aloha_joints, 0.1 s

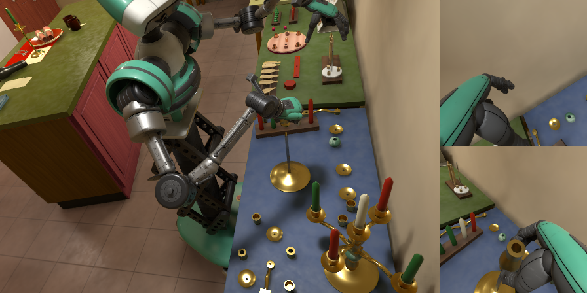R joints 33 48 -32 122 68 -69 29, 416 -79 330, -18 37 -91, 88 48 2, 31, tips 16 21 124, 24 67 125, 7 67 125, -10 43 56, -22 42 51. L joints 70 32 -41 99 45 -103 40, 545 151 477, 0 0 -100, -100 0 0, 96, tips 15 12 123, 24 -105 124, 6 -106 125, -10 -40 66, -21 -39 60. Torso joints 382. Base. Camera 503 -861 1022, -29 65 -70, 96 20 -22
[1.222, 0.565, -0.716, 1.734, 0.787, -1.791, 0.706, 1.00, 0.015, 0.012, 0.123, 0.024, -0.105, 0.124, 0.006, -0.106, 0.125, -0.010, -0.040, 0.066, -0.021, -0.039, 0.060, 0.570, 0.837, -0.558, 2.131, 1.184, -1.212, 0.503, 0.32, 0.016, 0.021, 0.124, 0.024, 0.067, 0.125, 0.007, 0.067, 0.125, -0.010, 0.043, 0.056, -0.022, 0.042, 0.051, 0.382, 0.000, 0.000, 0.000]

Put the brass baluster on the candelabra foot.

[1.222, 0.566, -0.716, 1.736, 0.787, -1.792, 0.707, 1.00, 0.015, 0.012, 0.123, 0.024, -0.106, 0.124, 0.006, -0.106, 0.125, -0.010, -0.041, 0.066, -0.021, -0.039, 0.060, 0.552, 0.833, -0.572, 2.129, 1.161, -1.193, 0.494, 0.17, 0.020, 0.050, 0.116, 0.021, 0.052, 0.120, 0.006, 0.054, 0.120, -0.010, 0.044, 0.056, -0.021, 0.041, 0.052, 0.382, 0.000, 0.000, 0.000]
